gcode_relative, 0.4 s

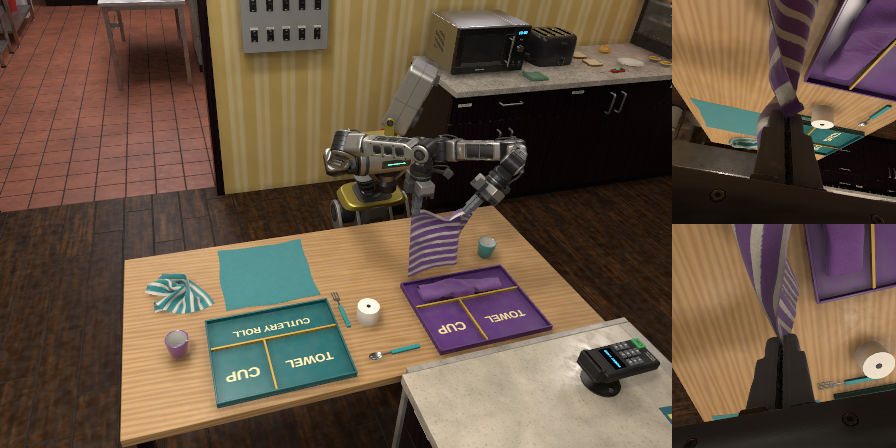R 501 -108 263, 1 1 -100, 100 -1 1, 2. L 502 77 228, 0 -63 -77, 100 -1 1, 2. Base. Camera 1708 -798 1178, -77 27 -58, 30 95 4

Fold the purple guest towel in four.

T1 G91 G1 X6.6 Y0.1 Z2.5 A-0.5 B0.4 C0.1 S2.9
T2 G91 G1 X7.3 Y0.6 Z2.5 A-0.3 B0.2 C-0.1 S3.2
